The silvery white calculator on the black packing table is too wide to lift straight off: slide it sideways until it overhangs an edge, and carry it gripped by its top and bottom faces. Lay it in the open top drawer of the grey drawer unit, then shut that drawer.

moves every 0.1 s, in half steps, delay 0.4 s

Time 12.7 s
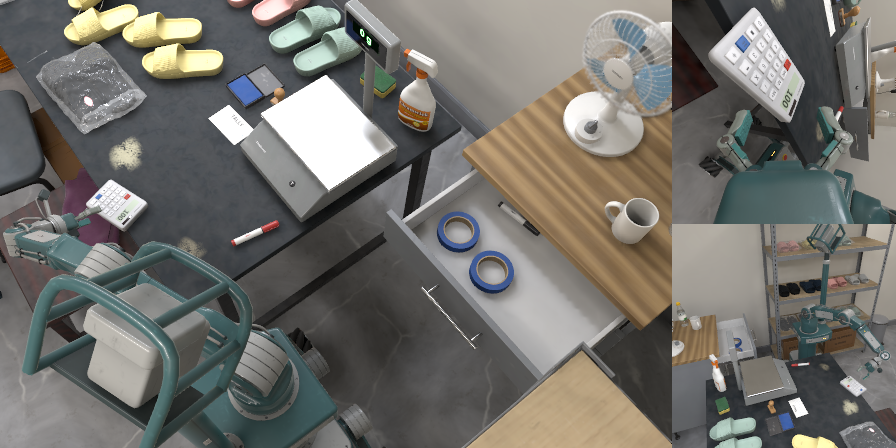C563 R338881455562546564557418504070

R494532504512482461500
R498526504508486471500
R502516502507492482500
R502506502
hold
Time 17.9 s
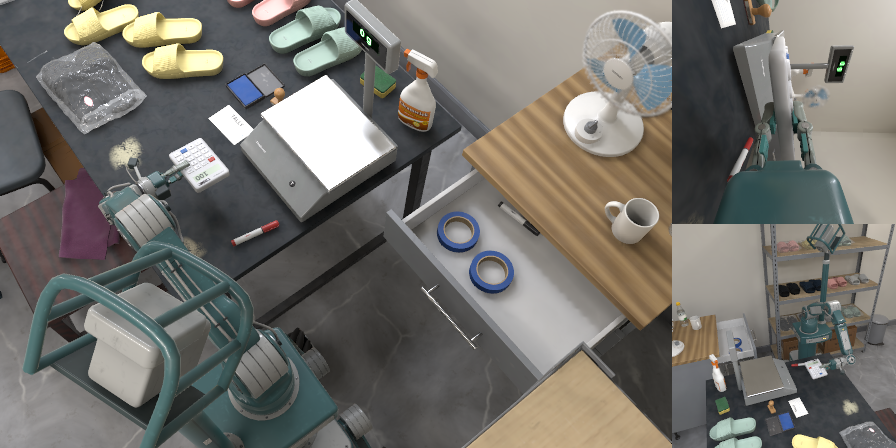C563 R403861480579507561505400506015

R630468496498524504500
R630470492496524504500
R630472488496524504500
R629474484498524504500
R627476481498524504500
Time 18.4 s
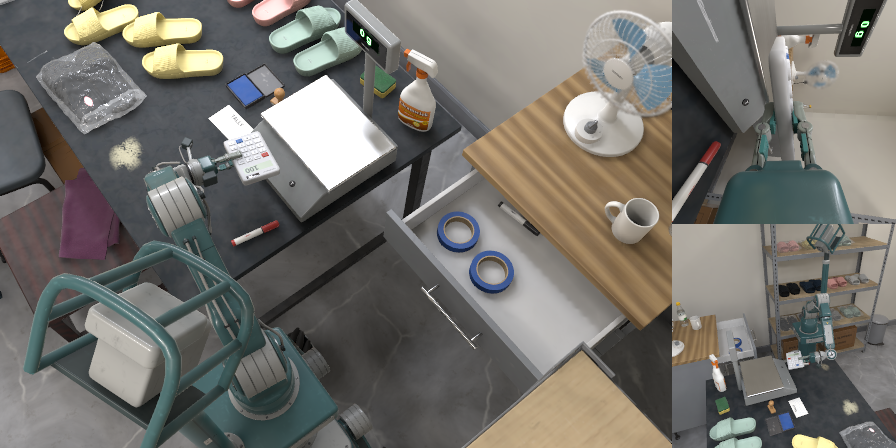C563 R438852481589513544511401507015

R629478476498526506500
R629480472498526506500
R626480467500526504500
R624482463500524504500
R624484459498526506500
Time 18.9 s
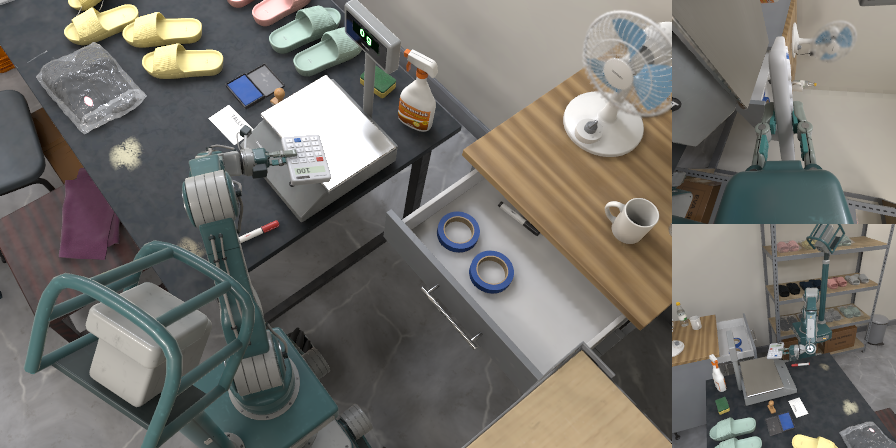C563 R473846477596518522517402507015

R624486455498526506500
R621486451500526506500
R619488447502526506500
R617490443502526506500
R615494439500526504500
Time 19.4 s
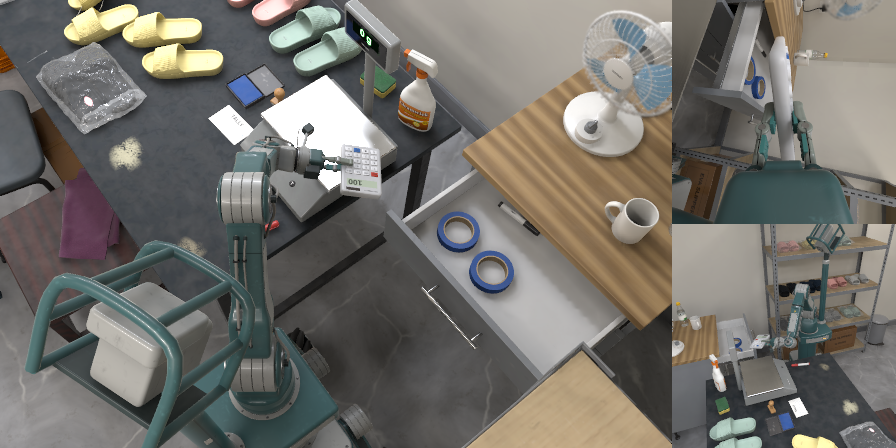C563 R508842467597523498523403503015

R614496435502526504500
R612498433502526504500
R612500429502524506500
R610504429502524506500
R608508428502526504500
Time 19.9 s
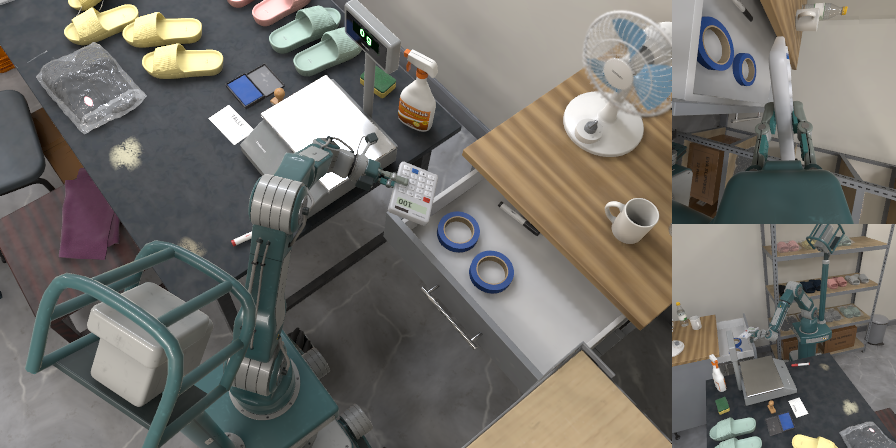C563 R540840452592529475528404495015

R606510428502526504500
R606512424504524504500
R604516424504522502500
R604520422504522502500
R602522422504522504500
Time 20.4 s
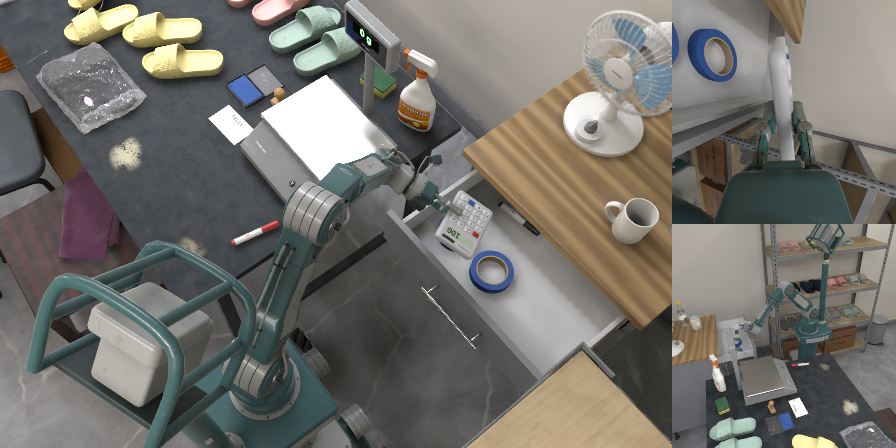C563 R570842432582534454531406485015

R600524420502522502500
R595524418502520502500
R591526417504518502500
R585524417504518502500
R570520428502516500500
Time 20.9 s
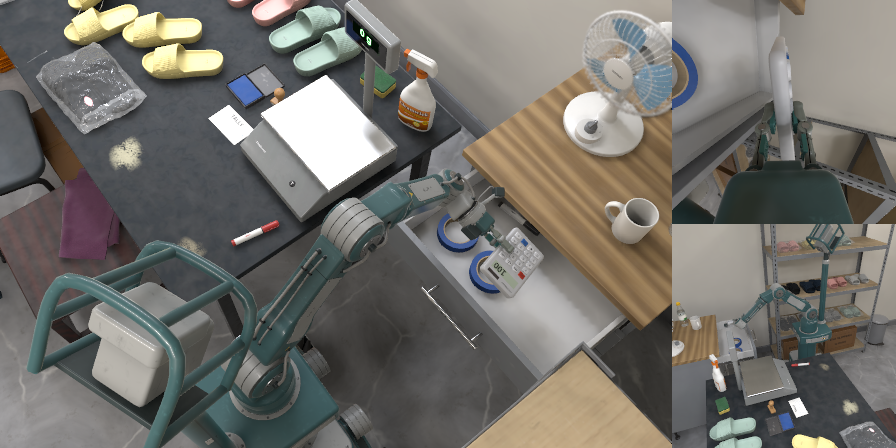C563 R598848411569539439530408475015

R555516443502512500500
R538510462502508500500
R523504477
R509500489
R502498496500500500500
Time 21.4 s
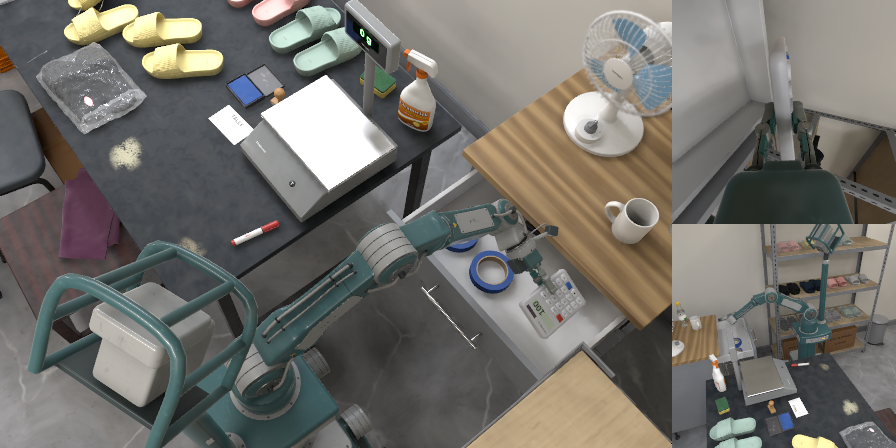C563 R619854391557542429527409468015

hold
hold
hold
hold
R494496500
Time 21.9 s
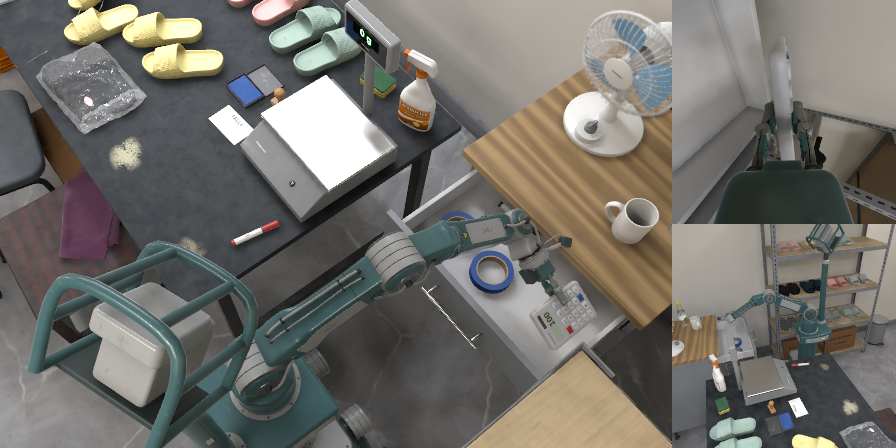C563 R625856385555543428525410466015

hold
R496496500
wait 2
R498510500
R498528498498500500500
R498552498
R500572496
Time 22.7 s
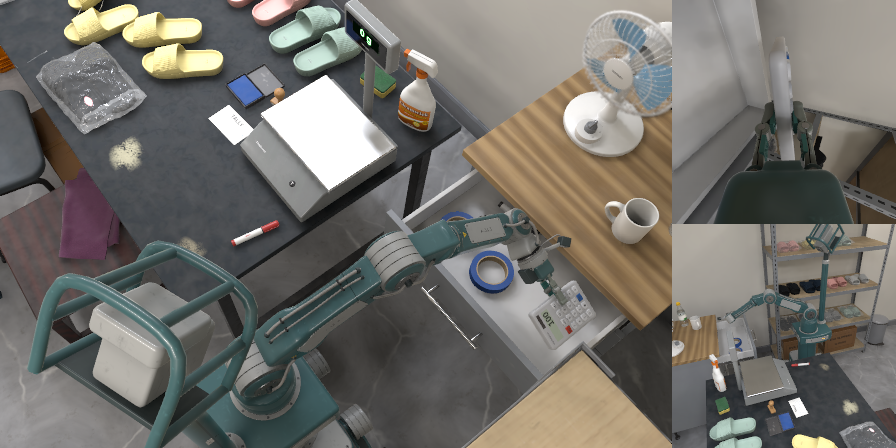C563 R625857385555543428525410466015

R500580496
R500578496
R500568496
R500554496
R500534496
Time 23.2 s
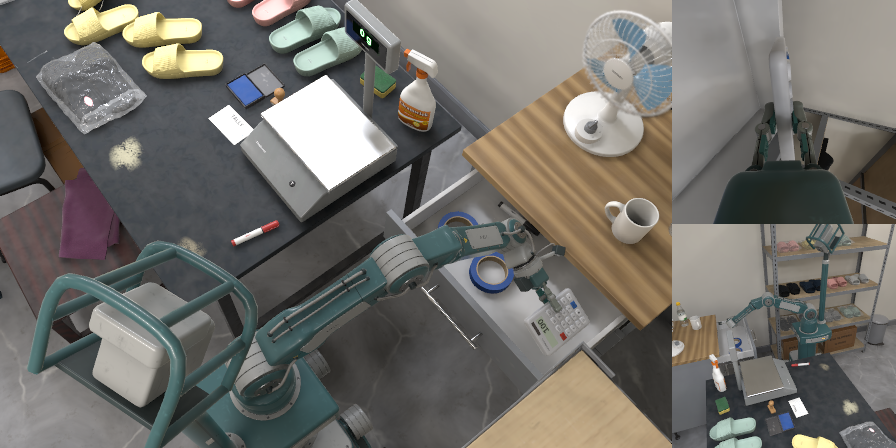C563 R625870385554542427526409467015

R500518498
R498506498500502500500
hold
hold
hold
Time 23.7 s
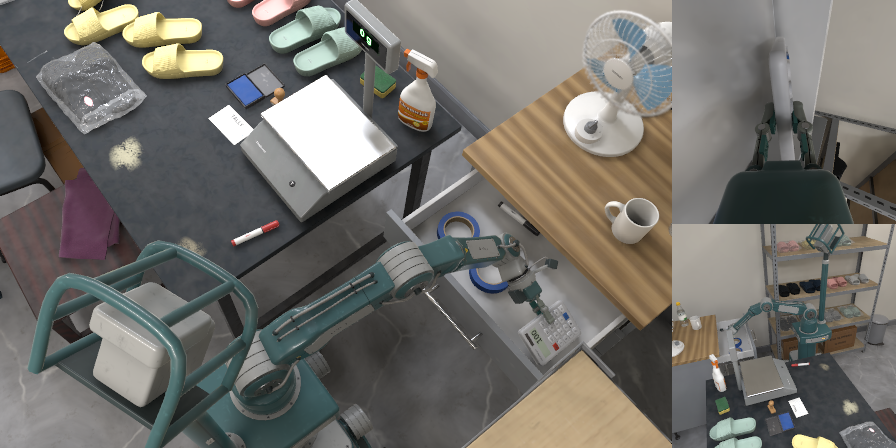C563 R625885384554542427526409467015

hold
R498498500
R498502500
R498506500
R500506498
R500506498
R498506500500498498500
R498504500
